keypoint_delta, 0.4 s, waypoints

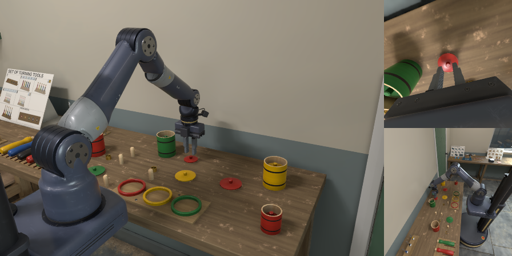R -29 585 1171, -1 100 0, 86 1 -51, 25. Base. Camera 1432, -1 38 92, 100 4 0

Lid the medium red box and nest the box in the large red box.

R500523500 B500500500
